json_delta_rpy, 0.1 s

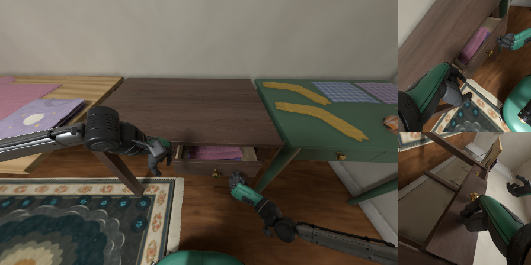R 461 -134 673, 98 -1 -18, 0 100 -2, 0, tips 16 47 122, 24 48 124, 6 44 121, -10 43 56, -22 42 51. L 396 130 823, -23 0 -97, -90 38 21, 18, tips 15 -24 124, 15 -70 125, 7 -43 74, -10 -41 66, -21 -39 59. Base. Head 3 32. Camera 192 5 1196, 70 4 -72, 5 -100 -1

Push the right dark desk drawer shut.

{"right": {"position": {"x": 4.9, "y": -0.1, "z": 0.0}}}
